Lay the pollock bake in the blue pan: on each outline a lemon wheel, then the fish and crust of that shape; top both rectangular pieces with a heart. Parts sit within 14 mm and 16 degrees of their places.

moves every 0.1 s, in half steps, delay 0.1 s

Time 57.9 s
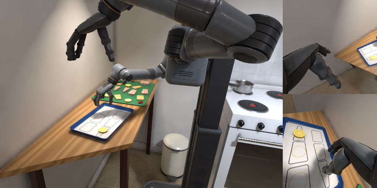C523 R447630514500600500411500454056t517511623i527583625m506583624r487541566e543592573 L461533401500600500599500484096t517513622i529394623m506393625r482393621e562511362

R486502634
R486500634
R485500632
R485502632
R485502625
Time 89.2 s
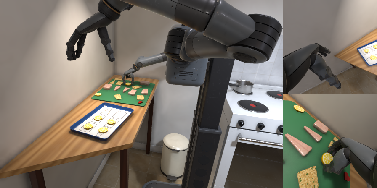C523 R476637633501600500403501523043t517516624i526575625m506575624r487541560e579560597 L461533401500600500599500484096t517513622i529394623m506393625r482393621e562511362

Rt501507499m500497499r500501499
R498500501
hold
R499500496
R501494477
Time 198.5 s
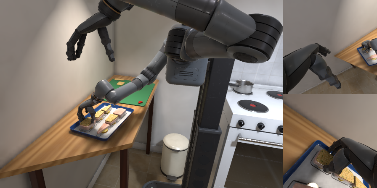C523 R430636476500600500407500536047t517514624i526577625m506577624r487542558e514591535 L461533401500600500599500484096t517513622i529394623m506393625r482393621e562511362

hold
Rt500503500i500498500m500499500
R501500502t501500500i500500501m500500501
Rt500499500i500501500m500501500
R501498502t500498500i500502500m500502500
R501496502t500498500i500502499m500502499
R500490500t500497500i500503500m500503500
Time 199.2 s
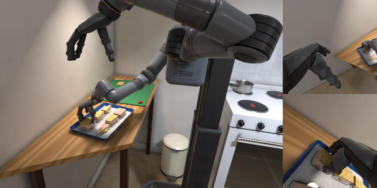C523 R430636476500600500407500536050t517512624i526579625m506578624r487542558e514592535 L461533401500600500599500484096t517513622i529394623m506393625r482393621e562511362

R498472501t500496500i501506500m500506500r500499503
R499452511t500497500r500499505
R507454551r500499505e503500547
R515468594500498500500i500501500r500499505e518502585
R518484623r500499504e538504599
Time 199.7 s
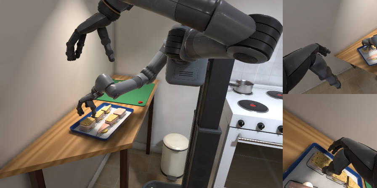C523 R431628480500600500407500536060t517508624i527585625m506585624r487541562e514591540 L461533401500600500599500484096t517513622i529394623m506393625r482393621e562511362

R519494633500498500500e550504599
R522498634500498500500r500500502e558498597
R521500632502496499500e563490593
R521500630e565480586
R519500633500498500500e567474581
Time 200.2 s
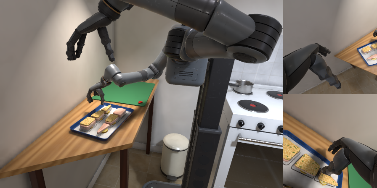C523 R436625514500600500406500534061t517508624i527585625m506585624r487540567e528591566 L461533401500600500599500484096t517513622i529394623m506393625r482393621e562511362

R520500635500498500500e568468576
R522502634e566462571
R520500635500498500500
R519500631
R521500630502498499500
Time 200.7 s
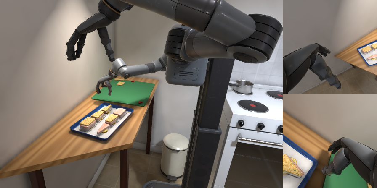C523 R442625550500600499405500531061t517508624i527585625m506585624r487540567e546582586 L461533401500600500599500484096t517513622i529394623m506393625r482393621e562511362

R521500632502496499500
R520500635e548438543
R520502635500498500500e540438537
R521500637e534440531
R521500632500498500500e525444525
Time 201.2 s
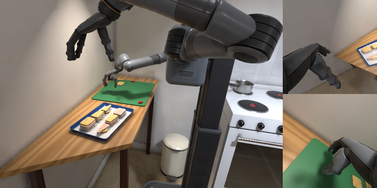C523 R447625586500600500404500528061t517508624i527585625m506585624r487540567e559567598 L461533401500600500599500484096t517513622i529394623m506393625r482393621e562511362

R521500632e516446522
R521500632503498501500
R521502630
R520504628500498500500
R518510614500498500500
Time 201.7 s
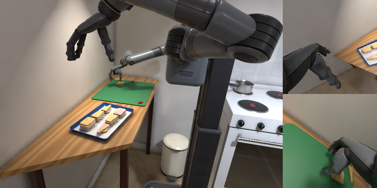C523 R452625618500600500404500527061t517508624i527585625m506585624r487540567e563553604 L461533401500600500599500484096t517513622i529394623m506393625r482393621e562511362

R514516597
R512528568
R508532544502498499500
R505522520
hold
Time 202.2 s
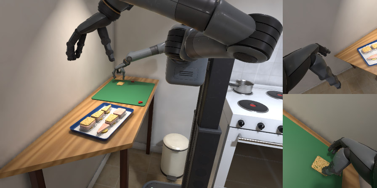C523 R456631644500600499403500525061t517508624i527585625m506585624r487540567e557553604 L461533401500600500599500484096t517513622i529394623m506393625r482393621e562511362

R500500500
hold
R502502499
R509510497500502500500
R517520494500504500500
R515526495
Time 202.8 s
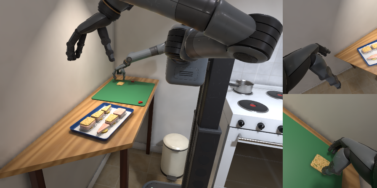C523 R457633644500600500403500525061t517508624i527585625m506585624r487540567e557554604 L461533401500600500599500484096t517513622i529394623m506393625r482393621e562511362

R508530497
R500532500
R498532501
R500524500
R500512500
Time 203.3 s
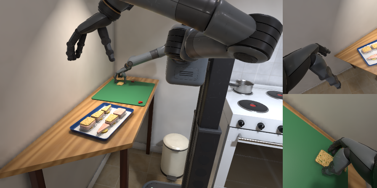C523 R459641644500600500403500526061t517508624i527585625m506585624r487540567e557558602 L461533401500600500599500484096t517513622i529394623m506393625r482393621e562511362

hold
R502506499
Rt500501500
hold
Rt500502500i500498500m500498501
Rt500504500i500495500m500495501
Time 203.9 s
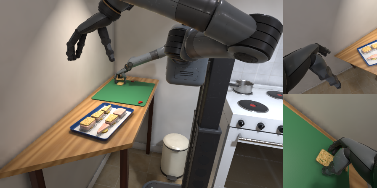C523 R459642644500600500403500526060t517508624i527585625m506585624r487540567e557559602 L461533401500600500599500484096t517513622i529394623m506393625r482393621e562511362

Rm500495500
Rt500504500i500495500m500495500
Rt500504500i500495500m500495500
Rm500495500
Rt500504500i500495500m500495500
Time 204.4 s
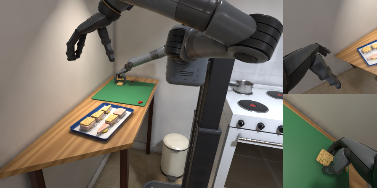C523 R459642644500600500403500526051t517512624i526579625m506579625r487540567e557559602 L461533401500600500599500484096t517513622i529394623m506393625r482393621e562511362

Rt500499500i500495500m500500499
Ri500495500m500501500
Rt500502500i500499500m500499500
Rt501508499i500497499m500496499r500500498
Rr500500497
Rm500496499
R502504499t500507500i500496500m500496500r500500497
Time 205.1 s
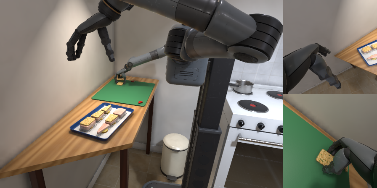C523 R459642644500600500403500526048t517513624i526577624m506577624r487540565e557559602 L461533401500600500599500484096t517513622i529394623m506393625r482393621e562511362

R502498499r500500497
R502488499r500500497
R500476500
R498456501r500501497
R500446500
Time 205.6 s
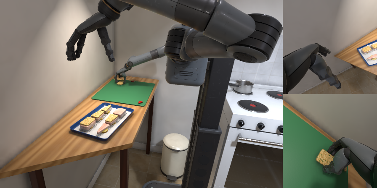C523 R459639644500600500403500526047t516513624i526576625m506576625r487540561e558557603 L461533401500600500599500484096t517513622i529394623m506393625r482393621e562511362

R500460500
hold
hold
hold
hold
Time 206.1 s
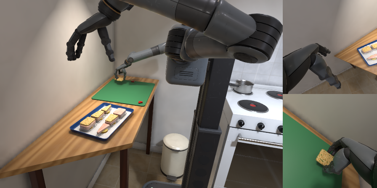C523 R459632644500600500403500526047t516513624i526576625m506576625r487541559e560552604 L461533401500600500599500484096t517513622i529394623m506393625r482393621e562511362

R502488482
R505476458
R507474426
R508484400498502501500
R510492380498504501500
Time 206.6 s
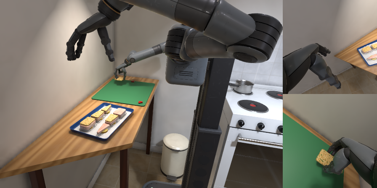C523 R460628635500600500404500526047t516513624i526576625m506576625r487541559e564549605 L461533401500600500599500484096t517513622i529394623m506393625r482393621e562511362

R510496372
R510498372498504501500
R510500374
R512500372500502500500e516544480
R510500372499502498500e506546479
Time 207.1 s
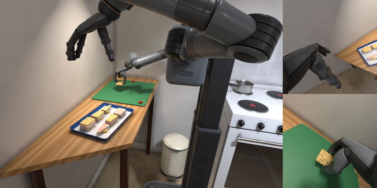C523 R462627602500600500405500530047t516513624i526576625m506576625r487541559e574556600 L461533401500600500599500484096t517513622i529394623m506393625r482393621e562511362

R510500372499504498500e498552475
R509500370e492556471
R509500370500502500500e485558469
R510500374498502501500e480560465
R510500372498504501500e472562461
